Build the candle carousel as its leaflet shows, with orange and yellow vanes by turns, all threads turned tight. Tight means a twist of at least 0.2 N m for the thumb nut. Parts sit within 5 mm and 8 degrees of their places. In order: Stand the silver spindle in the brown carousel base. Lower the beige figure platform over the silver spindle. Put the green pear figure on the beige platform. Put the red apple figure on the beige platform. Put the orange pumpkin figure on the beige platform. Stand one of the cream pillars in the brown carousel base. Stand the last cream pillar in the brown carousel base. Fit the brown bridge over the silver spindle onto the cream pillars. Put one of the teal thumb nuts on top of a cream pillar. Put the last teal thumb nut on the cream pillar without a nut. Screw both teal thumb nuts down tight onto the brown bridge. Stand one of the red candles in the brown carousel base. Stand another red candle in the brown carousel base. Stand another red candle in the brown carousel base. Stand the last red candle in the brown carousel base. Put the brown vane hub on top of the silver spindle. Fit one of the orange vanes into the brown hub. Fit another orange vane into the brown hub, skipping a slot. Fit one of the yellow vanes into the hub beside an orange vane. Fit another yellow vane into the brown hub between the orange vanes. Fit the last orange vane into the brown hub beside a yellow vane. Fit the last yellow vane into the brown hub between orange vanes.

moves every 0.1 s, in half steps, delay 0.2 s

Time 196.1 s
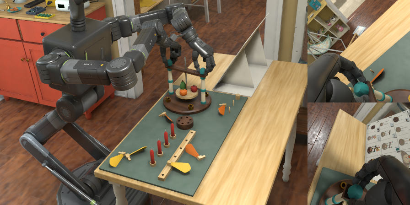C531 R503694651499600500571501570021t514528624i524565625m506563625r490540565l479539559e459660561 L538695625500600501419500559020t516472624i524437625m506436625r490460563l479461557e514660716

R498498502500594500500t502511497r500500497 L498496500500594500500t499490497i499506498m500505498r500500497l500500498
R498498502498598500500t503512497i499495499r500500497l500501498 L498496500500598500500t499489497i499507498m500506498r500500497l500500498
R498498500498600500500t503513497m499494498r500500497l500500498e517464583 L498496500500600500500l500499498
R498498500498602500500l500500498 L498496500500602502500r500499498l500499498
R498498500498604500500r500501497l500501498 L498496498500604502500l500499498
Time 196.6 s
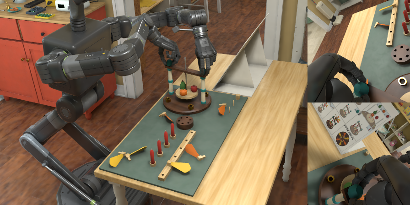C531 R502694651499600500600501496020t514528624i523564625m507563625r490540560l479540554e462651572 L537694625500600501486499599020t516471624i524437626m506436625r491460559l479461554e513665720

R498498500498596500500 L496496497498596502500e514504427
R498498500498580500500 L496496497498580500500r499499499l500499499
R498498500498550500500t504513497r500501499l500501499 L496496497500550500500
hold
R498498498500504500500 Lt499488497m500505498r500499499
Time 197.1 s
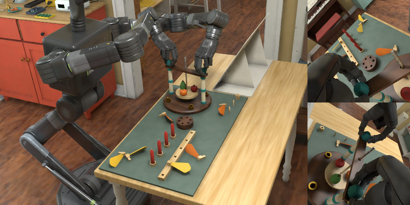C531 R502694651500600500565500424020t513528625i523564625m506563625r490541557l478541552e465648594 L538695625500600500563500577020t516472624i524437626m506437625r490459557l478459551e516668704

Rr499501499 Lt499490497i499505498m500504498
Lr500499499
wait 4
Rt502507498i500497499m500497499 Lt499494499i499503499m500502499
Rt500501500i500499500m500499500 L496494497500502500500t500499500i500501500m500501500
Rt500499500i500501500m500501500 Lt500501500i500499500m500499500
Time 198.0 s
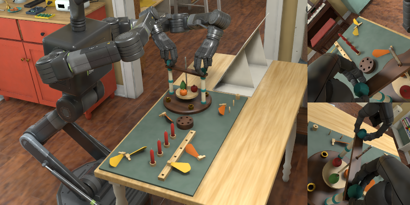C531 R502694651500600500562500422020t514528625i524564625m506563625r490542556l478542551e465649596 L537695625500600500566500575020t515472624i524438625m506437625r490457556l478459551e517668702

R498498500500494500500t500499500i500502500m500502500 L498496498500496498500t500501500i500498500m500498500
R498498500500468500500t500499500i500503500m500503500e494472480 L500498500500468498500t500501500i500497500m500497500
R500496500500440500500t500498500i500503500m500503500e482440456 L500498500500438500500t500502500i500497500m500497500e493500560
R498496500500416500500t501493500i500507500m500509500r500498502l500499501e473432436 L498498502500414500500t500506500i500492500m500493500r500502502l500501502
R496496499502400500500i500505500m500507500r500498506l500500503 L496496501500402500500t500504500r500502506l500501503
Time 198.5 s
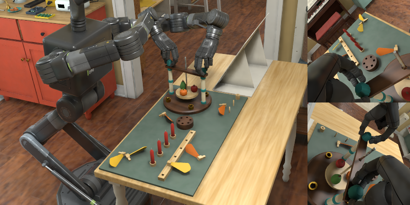C531 R503695651500600500574500432026t514525625i524567625m506565626r490542556l478542551e464647594 L538694625500600501554499584026t516475624i524435625m506434625r490457556l478459551e516668704

R494498499502398500500t501496500l500499504e484506403 L496498499498400500500m500495500r500500505
R496498497502400500500t501505500i500498500m501497500r500500508l501498507 L498498498498400500500t500496500i500502500m500502500r500501507l501501507
R498498498502400500500t500508500i500495500m501494500 L498498500500400500500t500493500i500505500m500505500
R498498500502400500500i500495500e488546426 L496498499500402500500
R498498500502408498500t500507500i500495500m500494500 L496496499498408500500t500495500i500505500m500505500r500500501
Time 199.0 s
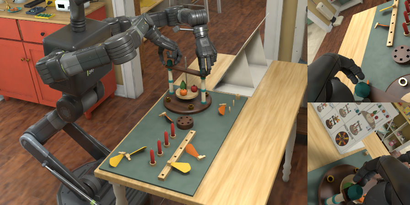C531 R503694651499600499597501523030t515524625i524570625m506569626r490540565l479539559e459643568 L538694625500600501460499592030t515476625i524431625m506430625r490460565l479461559e513663721

R498496500502416498500t500506500i500495500m500494500 L496496499498416498500t500498500i500505500m500505500
R498498500502442500500t500501500i500495500m500494500 L498498500500440500500t500501500i500505500m500505500
R498498500502474500500t500504499i500499500m500498499 Lt500499500i499500500m500501500
Rt500509497i499498499m500497498r500500499l500500499 L498498500502494500500t500493499i499501500m500501499l500500499
Rt501514496i499496498m500496497r500500497l500500497 Lt501487497i499502499m500503498r500500497l500500497
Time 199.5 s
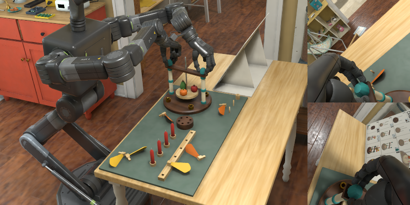C531 R503694651500600500567500575022t515527625i524565626m507563626r490540566l479539559e458652560 L538694625500600500415500553023t515474625i524436625m506436626r490460566l479461560e514659716

R498498500500520500500t501516496i499494498m499494498l501500497 L496496499500520500500t501486496i499505498m500504498
R498498500500548500500t501515496r500500497 L498498498500550500500i499506498m500505498r500500497l501500497e493506527
R498498502500574500500r500500497l501501498 L498498500500574500500i499507498m500506498r500500497l501499498
R498498502500590500500l501501498 L498496500500588500500t501487497l501499498
R498498500500596500500r500500497l500500498e512452567 L498496500500596500500r500500497l500500498
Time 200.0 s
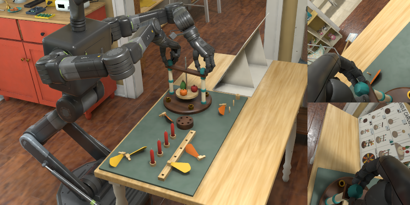C531 R503694651499600500586501551020t514529625i524564625m506563626r490540562l479540556e458647563 L538694625500600501436499576020t516471624i523436625m506436625r490460562l479460556e513661720

R498498500498598500500t503514496l500500498 L498496500500598500500l500500498
R498498500498600500500r500501497l500500498e511462592 L498496498500598500500r500499497l500500498
R498496500498604500500 L498496498500602500500
R498496500498602500500r500501498l500501498 L498496498498602500500t499488496l500499498
R498498498498586500500 L496496499498592500500
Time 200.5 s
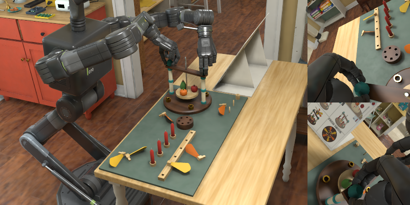C531 R503694652499600500593501463020t515529625i524564625m506563626r490541558l479540553e460637584 L538694625500600501520499598020t516471625i523436625m506436625r490460558l479460553e514666714

R496498497498552500500r500501498 L496496499500572500500r499499499
R496496497 L496496499502542500500
R496496497500504500500
Rt501514496r500502499l500501500 L496496499500502498500r500499499
hold
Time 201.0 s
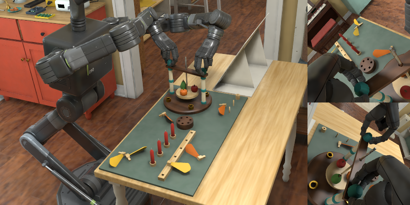C531 R503694652500600500570500429020t515529625i524564625m506562625r490542556l478541551e461638594 L538694625499600500567500575020t516471624i523436625m506436625r490459557l478459552e517667702

hold
Rt501509498i499496499m500497499 Lt500492498i500504499m500503499
Rt500502500i500499500m500499500r500499500 Lt500498500i500501500m500501500
Rt500499500i500501500m500501500 Lt500501500i500499500m500499500
Rt500499500i500502500m500502500 Lt500501500i500498500m500498500
Rt500499500i500502500m500502500 Lt500502500i500498500m500498500
Rt500498500i500503500m500503500 Lt500502500i500497500m500497500
Rt500494499i500506500m500508500r500499502l500499502 Lt500506500i500494500m500493500r500501502l500501502
Rr500497503 Li500494500r500503503l501503503
